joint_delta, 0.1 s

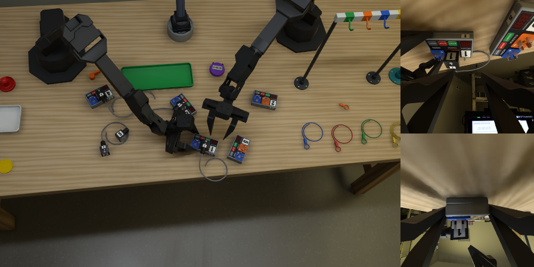R joints 39 36 92 80 24 -98, 473 -29 22, 27 74 -62, -94 35 1, 56. L joints 49 30 82 -27 31 37, 490 39 95, 58 -33 -74, 51 86 2, 42. Camera 1023 -213 1412, -38 14 -92, 19 98 7

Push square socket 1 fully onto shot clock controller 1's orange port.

R497473491435514574495 L458437589582471384519
